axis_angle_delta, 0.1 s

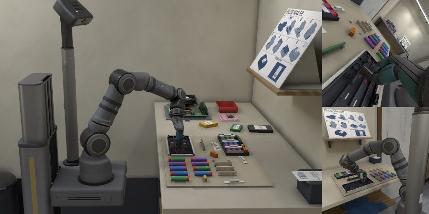R 402 114 36, -7 -7 -100, -1 -100 7, 0, tips 13 35 104, 21 44 105, 5 44 104. Base. Camera 264 -1561 668, 3 96 -27, 100 -3 1

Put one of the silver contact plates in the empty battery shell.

position: -0.1 0.0 -0.3; rotation: 0.00 -1.00 0.00 2.5; thumb: 0.6 3.5 -2.3; index: -0.7 -2.1 -1.2; middle: -0.2 -1.7 -1.0
base: 0.0 0.0 0.0
